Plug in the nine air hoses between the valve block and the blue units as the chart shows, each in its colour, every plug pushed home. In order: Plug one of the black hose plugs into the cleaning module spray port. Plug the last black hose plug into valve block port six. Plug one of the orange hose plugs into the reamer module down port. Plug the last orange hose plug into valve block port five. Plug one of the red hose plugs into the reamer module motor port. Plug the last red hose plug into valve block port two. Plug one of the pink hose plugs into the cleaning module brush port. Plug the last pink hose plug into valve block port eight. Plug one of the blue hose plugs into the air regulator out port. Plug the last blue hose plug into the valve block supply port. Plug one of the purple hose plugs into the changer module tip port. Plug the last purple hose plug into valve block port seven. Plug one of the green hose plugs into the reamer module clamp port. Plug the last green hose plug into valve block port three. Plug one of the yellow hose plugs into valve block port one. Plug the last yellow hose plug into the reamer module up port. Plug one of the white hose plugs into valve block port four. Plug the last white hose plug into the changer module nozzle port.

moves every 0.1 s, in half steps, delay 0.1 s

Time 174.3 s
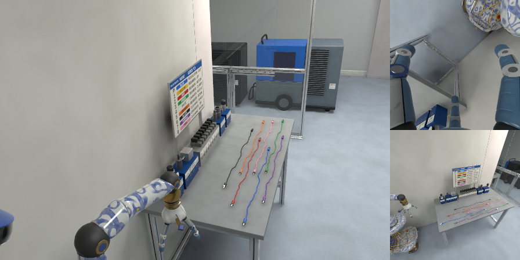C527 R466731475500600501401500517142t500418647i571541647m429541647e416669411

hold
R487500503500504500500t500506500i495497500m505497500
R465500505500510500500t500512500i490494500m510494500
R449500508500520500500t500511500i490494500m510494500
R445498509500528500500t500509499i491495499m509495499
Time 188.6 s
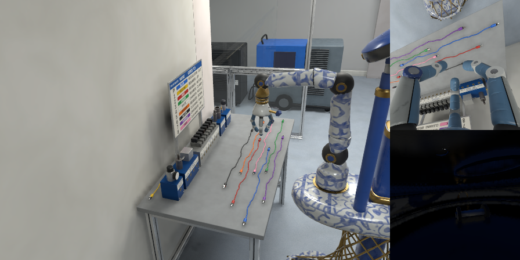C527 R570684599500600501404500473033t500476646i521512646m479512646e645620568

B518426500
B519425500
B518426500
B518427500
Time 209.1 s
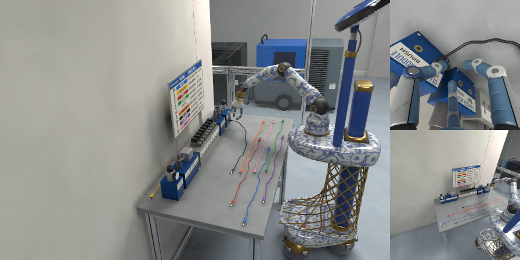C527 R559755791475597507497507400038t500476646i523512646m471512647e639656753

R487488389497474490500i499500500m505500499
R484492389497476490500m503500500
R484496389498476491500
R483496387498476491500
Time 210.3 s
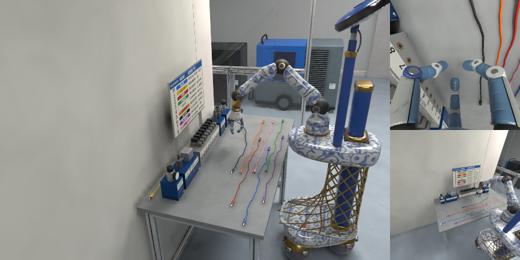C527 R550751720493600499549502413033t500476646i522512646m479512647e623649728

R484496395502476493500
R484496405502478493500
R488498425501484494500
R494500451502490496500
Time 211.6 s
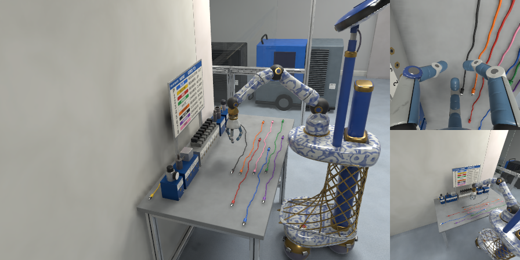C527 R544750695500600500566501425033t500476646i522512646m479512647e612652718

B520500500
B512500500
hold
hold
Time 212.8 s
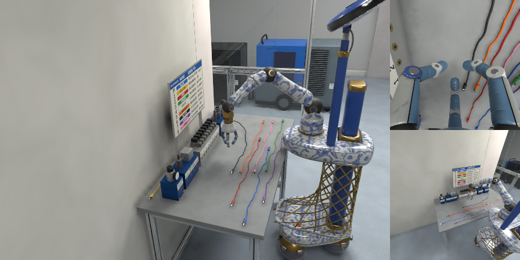C527 R537753681500600501575500434033t500476646i522512646m479512647e602656711

R497522399498472501500
R497526402498474501500
R498534409498476501500
R496542423500476500500
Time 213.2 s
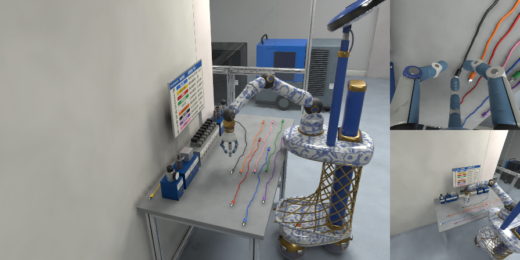C527 R536758659500600500587500450033t500476646i522512646m479512647e596663700

R499544454498482501500
R500538482498488501500
R500522497498492501500
hold
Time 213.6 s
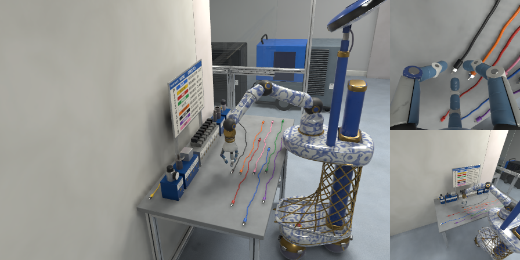C527 R536767651500600500592500461033t500476646i522512646m479512647e593669696

hold
hold
hold
R512522490
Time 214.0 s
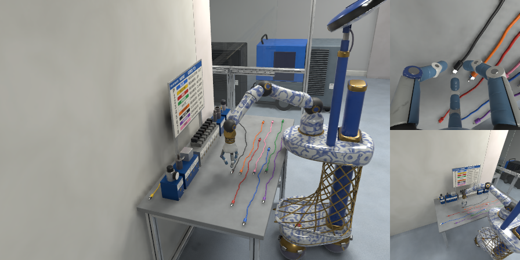C527 R536767651500600500592500462033t500476646i522512646m479512647e593669696

R523542484500498500500
R517544486
R507536496
R503526500
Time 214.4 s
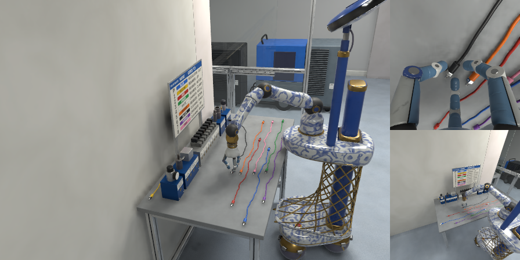C527 R539775648500600500593500462033t500476646i522512646m479512647e592672694

R500516500
R500506500
R500502500
hold
hold
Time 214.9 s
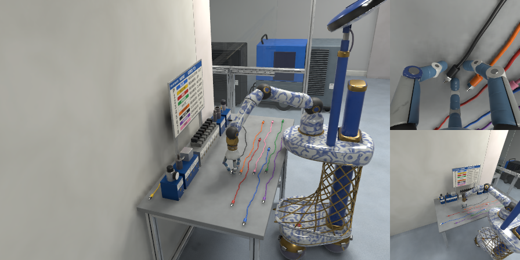C527 R539777648500600500593500462033t500476646i522512646m479512647e592673694

Rt500504500i496498500m504497500
hold
Rt500504500i496498500m504497500
Rt500504500i496498500m504498500
Rt500504500i496498500m504498500
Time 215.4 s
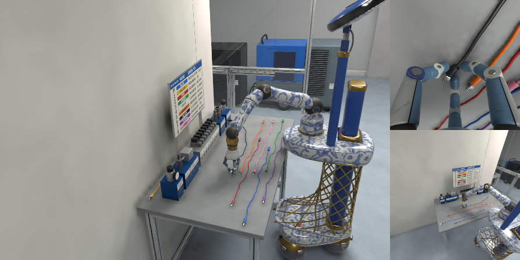C527 R539777648500600500593500463023t500481646i517510646m483510647e592673694

Rt500504500i496498500m504498500
Rt500499500i496497500m500500499
Ri495497500
Rt500507497i492495496m508495496
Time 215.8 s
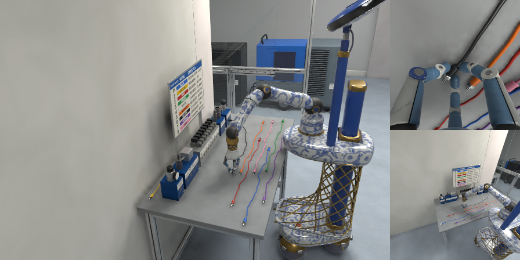C527 R539777648500600500593500462020t500481647i514508647m484509646e592673694

Rt500520490i479487485m523486486
Rt500530482i469482472m533480474
Rt500531480i468480470m531480472
Rt500526485i475483479m521484482
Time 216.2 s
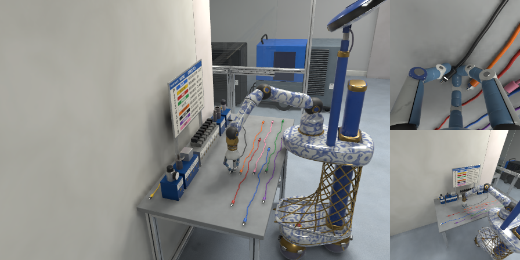C527 R539778648500600500593500462007t500484646i508507643m496507642e592673694

Rt500522488i480486484m516486487
hold
hold
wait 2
R497474503500506500500
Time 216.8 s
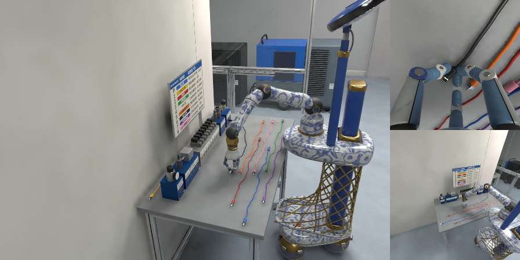C527 R539778648500600500593500462007t500484646i508507644m496507642e592673694

R491446505500514500500
R486424511500526500500
R484418521500534500500
R481420536500536500500t500524487i478484482m518485485
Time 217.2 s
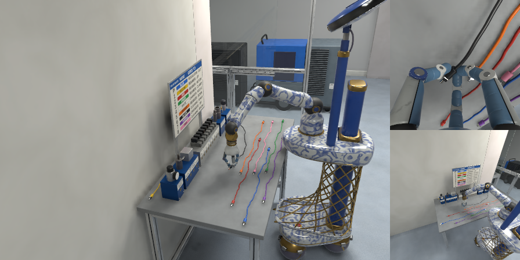C527 R537766650500600500587500450007t500484646i508507644m496507642e595666695

R479428553500538500500t500527484i475483478m521483481
R478450572498538501500t500529481i472481474m524481477
R479470585498538501500t500529482i473481475m523482478
R484484591500538500500t500523487i478485483m517485485
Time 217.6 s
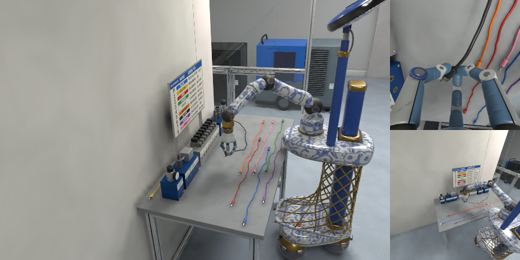C527 R532753662498600499570501428007t500484646i508507644m496507642e599659702

R491494593500538500500i479485483m516485486
R497500595501536502500
R505504594501536502500t500522487i479485483
R511508592500538500500
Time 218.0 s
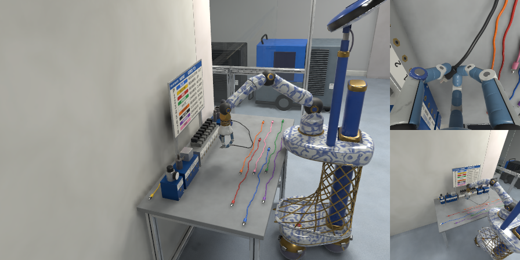C527 R531752682497600499548501412007t500484646i508508644m496507642e602656711

R513510592500538500500
R515512594500538500500t500524486i477484481m518485484
R515514591501536502500t500523487i478485482m517485485
R514522590501536502500i479485483m516485486
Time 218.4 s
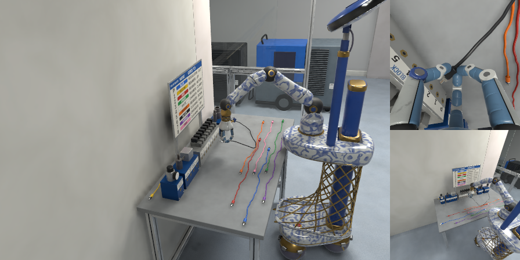C527 R534754702496600500521501402007t500484646i508508644m496507642e606653719

R508528586500538500500
R496538581500538500500
R483546568501534502500t500524486i477484481m518485484
R476544543503528500500
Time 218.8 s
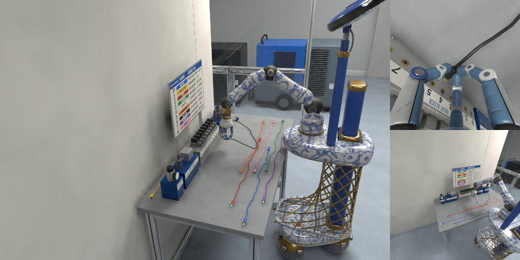C527 R534761720496600501494501400007t500484646i508508644m496507642e605657724

R475536523503520500500t500527484i474482478m521483481
R484520508501510502500t500529481i472481474m524481477
Rt500530480i470480472m525480475
Rt500526485i475483479m520483482
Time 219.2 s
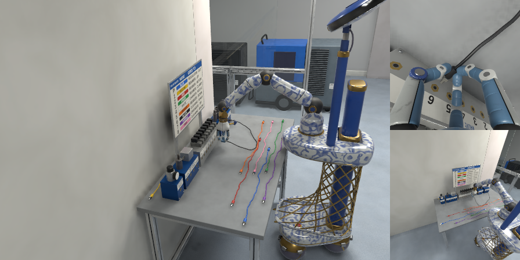C527 R530767724496600502482501402007t500484646i508508644m496507642e602662725

Rt500522488i479485484m516485486
hold
R496498501500502500500i479485483
R487496503
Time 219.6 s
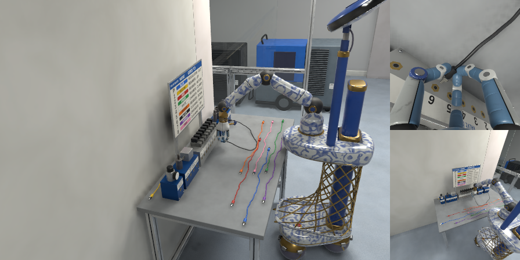C527 R530767724496600502482501402007t500484646i508508644m496507642e602662724

R482498507500502500500
R481498508
R485498507
R488500504
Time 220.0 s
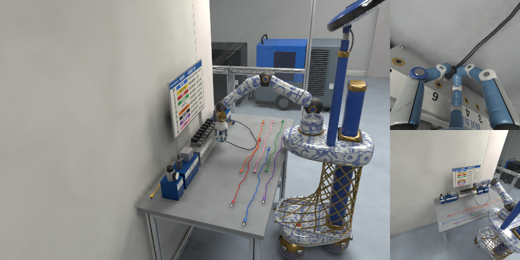C527 R526767726496600502480501402007t500484646i508508644m496507642e600665725

R490502503501500504500
R493502501504500512500
R496498501506500513500
R498498501t500526485i476483479m519484482
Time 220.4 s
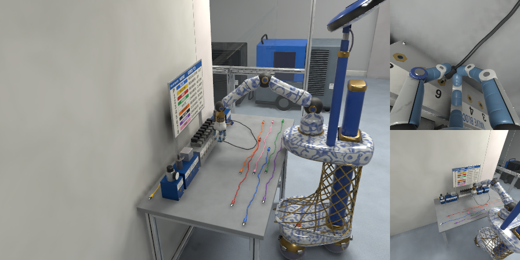C527 R524767726491599504480502402008t500484646i508508644m496507642e600664724

Rt500529482i473481475m522482478
Rt500531479i470480471m525480474
hold
R497498500502500506500
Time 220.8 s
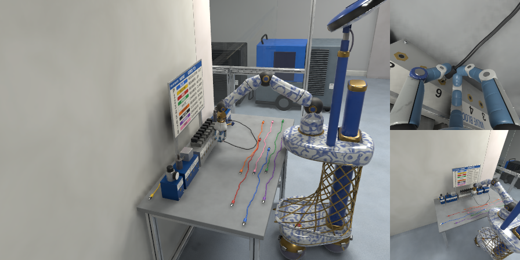C527 R524767726489599505480503402007t500484646i508507644m497507642e601663724

R499496498507502518500
R502494499510502528500
R502492499511502530500
R500494500511500527500
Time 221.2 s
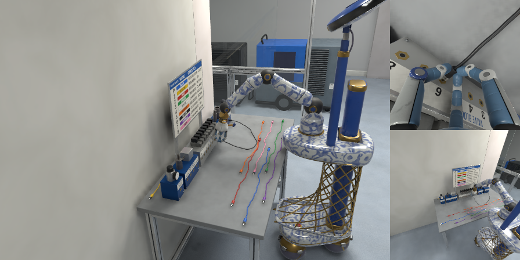C527 R524767726476597510478505402007t500484646i507508643m497508642e604656720

R500496500511500527500
R498496501507500518500
R493494504499500498500
R485494507494500487500e496520542
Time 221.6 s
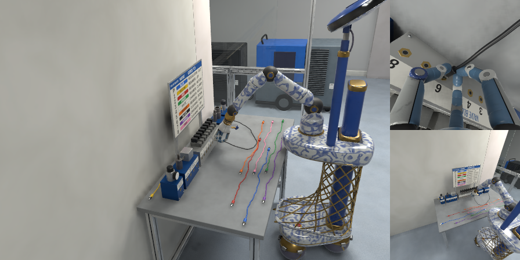C527 R524767726463592515477507403007t500484646i507507643m497508642e605653715

R481494508e494520533
R481496508
R478496508
R478496508
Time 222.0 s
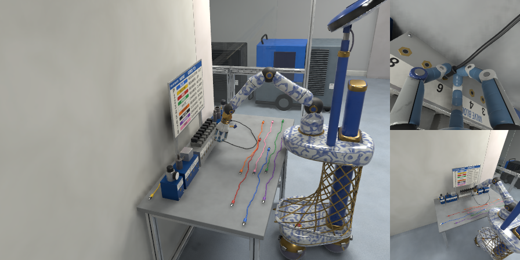C527 R523767727470594513478506403007t500484646i508508643m498508642e604656720

R481498505
R487496503
R496496501
R502496499
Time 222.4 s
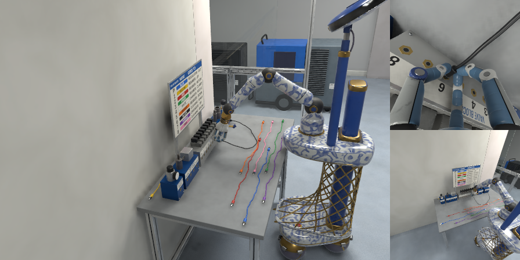C527 R522767727470594513477506403007t500484646i508507643m498508642e604656720

R506496498
R506496498
hold
hold
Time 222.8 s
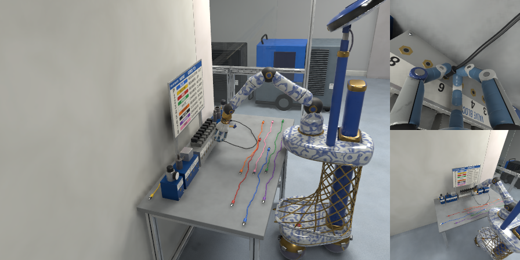C527 R522767727468594513478506403007t500484646i507507643m497507642e604655719

R502498499
hold
hold
hold
R500498500
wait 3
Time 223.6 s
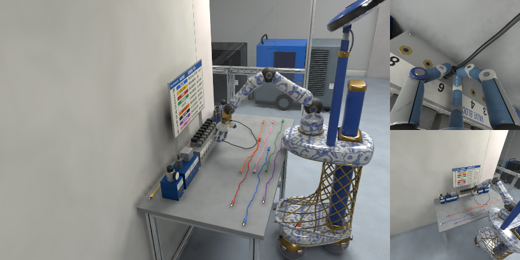C527 R522767727469594513478506403007t500484646i507507643m497508642e604656719

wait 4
Rt500531480i471480473m525481475
R502498499t500526484i476483480m520484481
R503496497t500511494i492492494m504494495
Rt500498500i507501502m489503503
Rt500496500i511503503m486504504
Rt500496500i512503503m488503504
Ri511503503m492501502
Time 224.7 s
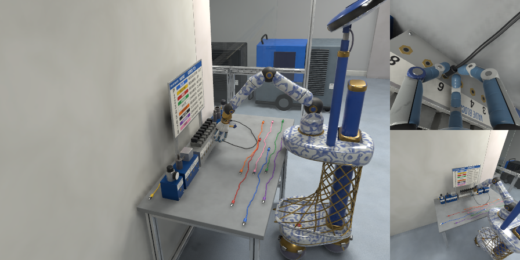C527 R523766727468594513478506403021t500480646i515509645m486510645e604655719

Ri508502502m495500501
Rt500500501i502501501m495500502
Ri498500500
Rt500501500m495500501
hold
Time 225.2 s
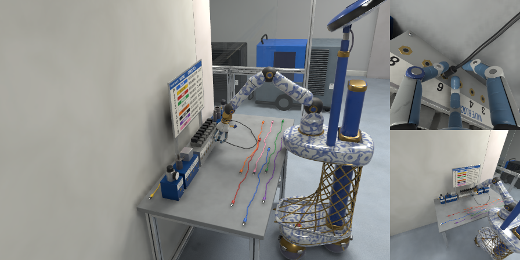C527 R523766727468594513478506403026t500479647i519511647m483511647e604655719

Ri498499500
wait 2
R512478496499494498500t500496500i503502500m492502501
R527460486499486496500m491502501
R537454470498476494500m496502500
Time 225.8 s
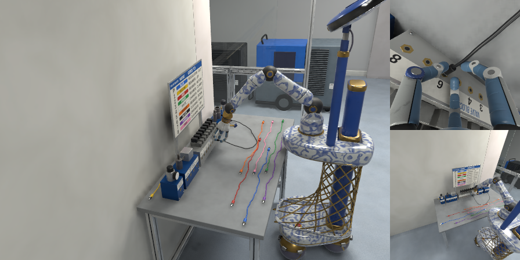C527 R525762726469594511483506402032t500477647i520511647m477512647e608652720

R536460452496468493500m501501499
R533470439497464490500m503500499
R531478433498464488500
R526486427500464490500
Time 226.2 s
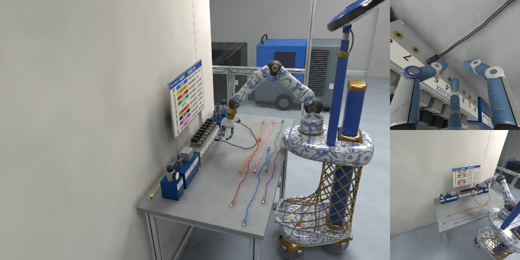C527 R533756713473596503507505400033t500476647i521512647m478513647e613646721

R523490427498464491500
R522496425498464491500
R521498424500464490500
R518500424501462492500
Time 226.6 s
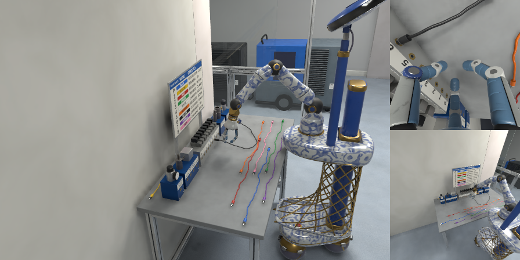C527 R538755697479598497533504406033t500476647i521512647m478512646e613646720

R518502424501462492500
R518502424501464492500
R516504422504466492500
R515504423504464492500
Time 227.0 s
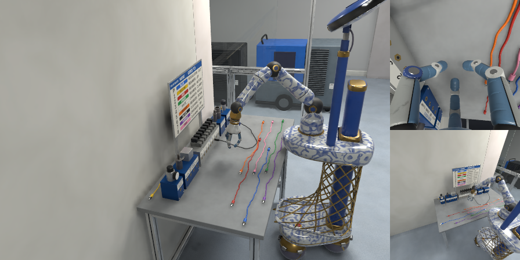C527 R541755681486599494557503418033t500476647i521512647m478512646e610648715

R516504425504464492500
R516506425504464492500
R518510424505464493500
R518512424505464493500
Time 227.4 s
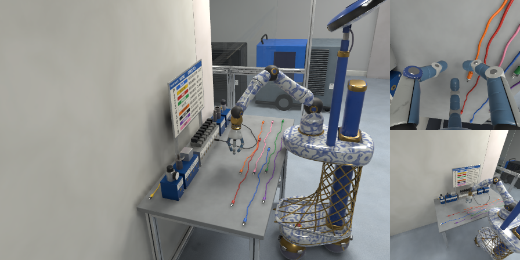C527 R545757665494600495577502437033t500476647i521512647m478512646e605652709

R516514425506464495500
R516524428506466495500
R514532435505466496500
R509538457505470496500
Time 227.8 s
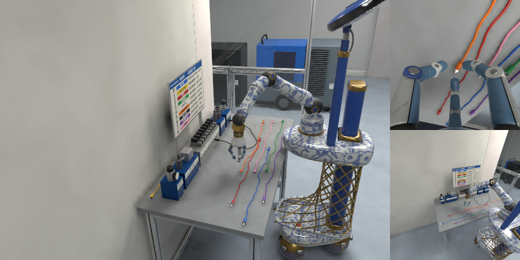C527 R548762649499600498591500459033t500476647i521512647m478512646e599659700

R505536481503478497500
R503524495502488499500
hold
hold
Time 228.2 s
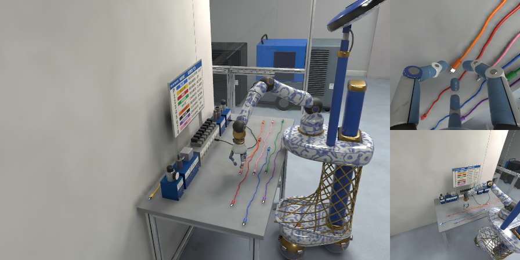C527 R549767647500600500595500469033t500476647i521512647m478512646e597663697

R498500501
R500504500
R508522494500502500500
R515540487500504500500
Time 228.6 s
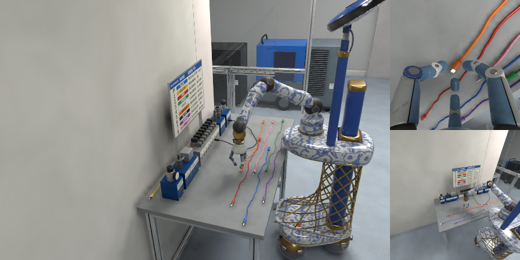C527 R549769646500600500595500468033t500476647i521512647m478512646e596663697

R512544490
R507536496
R503524500
R501518502
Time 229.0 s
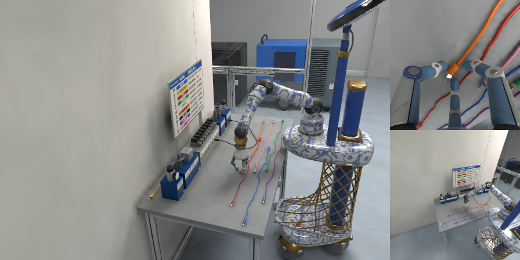C527 R551777645500600500594500467033t500476647i521512647m478512646e594667695

hold
hold
Rt500502500i497498500m502499500
Rt500505500i496497500m504498500
hold
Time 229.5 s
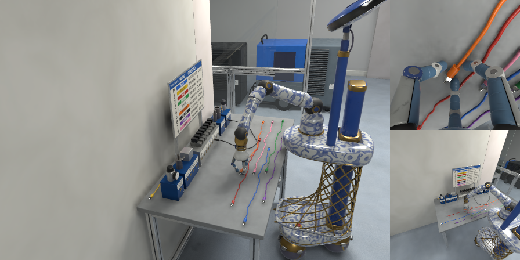C527 R551778645500600500594500467031t500477646i520512647m479512646e594667694

Rt500505500i496497500m504498500
Rt500505500i496497500m504498500
Ri496498500m504498500
Rt500499500i495497500m500499500
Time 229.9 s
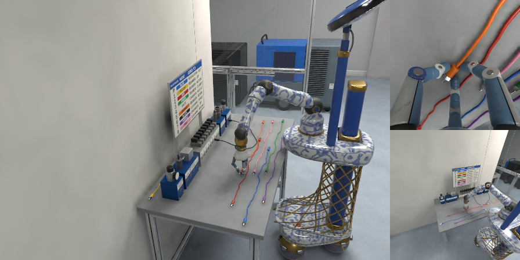C527 R551777645500600500594500467020t500482647i515509647m483510647e594667695

Ri495497500m499500500
Ri494497500
Ri494497500
Rt500501500i494497500
R499504498i494496499
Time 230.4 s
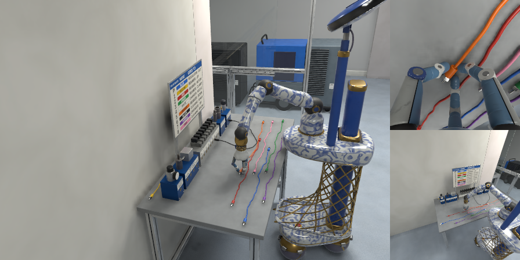C527 R551777645500600500594500467019t500480647i511507648m482510647e594667695

Rt500507497i491495495m508495496
Rt500520490i477486483m524486486
Rt500530482i466480468m534480473
Rt500531480i467478465m530482473
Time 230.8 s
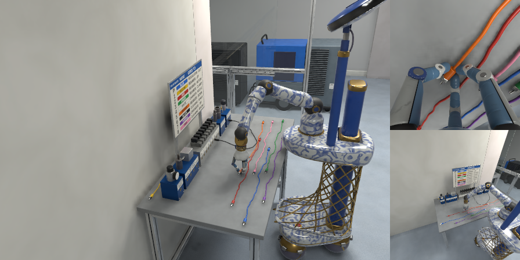C527 R551778645500600500594500467007t500483646i505506645m492506643e594668694

Rm527482475
Ri469479467
Rm527482475
Rt500527483i471480471m525483478
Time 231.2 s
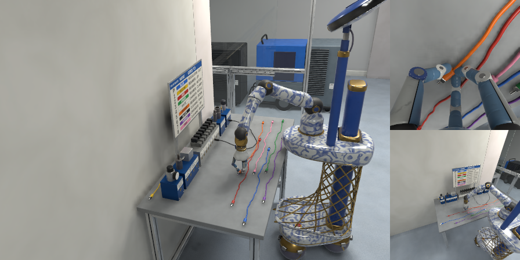C527 R551778645500600500594500467005t500484645i504505645m493506642e594667694

Rt500522488i476483479m519487485
R500496500500502500500t500521488i477484480m518487486
R494476502500506500500
R489450506500514500500
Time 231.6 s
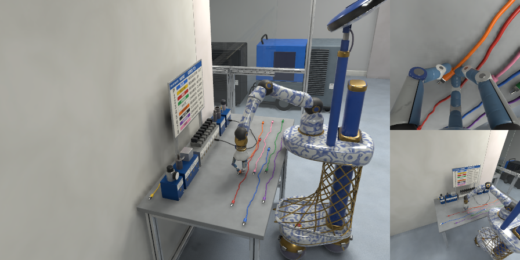C527 R551777645500600500594500466006t500484645i504505645m493506642e595666695

R486428514500524500500
R483420524500532500500t500523487i475483477m520486484
R484424541500536500500t500526484i473481473m523485480
R487434557500536500500t500528482i470479469m526483477
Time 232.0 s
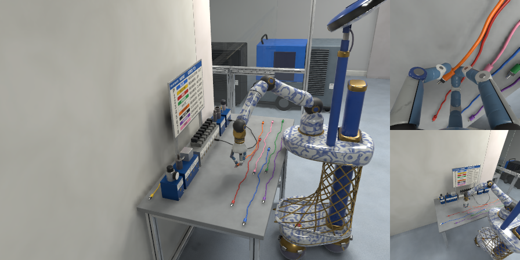C527 R548762649499600500586500449006t500484645i504506645m493506642e600657698

R490450573502536499500t500530481i469479467m527482475
R491466584502538499500t500527483i471480470m525483478
R492480589500538500500t500522487i477483478m519487485
R496488591499536498500t500521488i477484480m518487486
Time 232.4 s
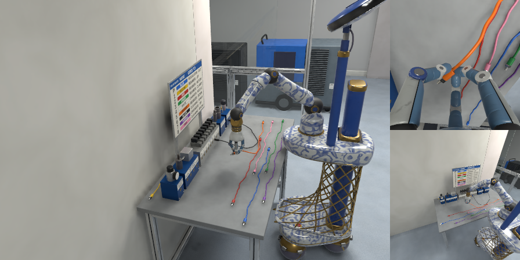C527 R546753665499600500568501427005t500484645i504505645m493506642e606650707

R495490589500534497500
R495492586502534499500
R496494571502528499500
R499494552500520500500
